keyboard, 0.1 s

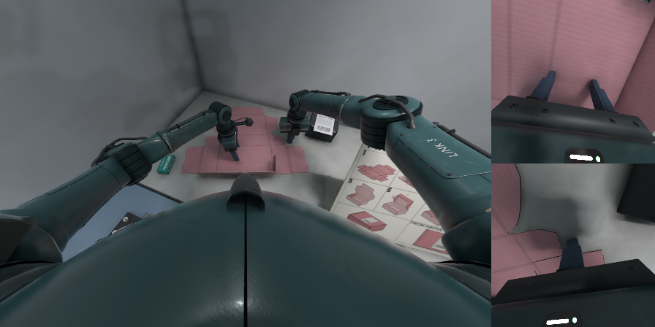R 202 557 507, 5 100 2, 100 -5 0, 0. L -39 553 439, 22 98 0, 1 0 -100, 64. Base. Head 0 56. Camera 569, 0 83 56, 100 0 0

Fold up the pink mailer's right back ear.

R> a4 r1 w1
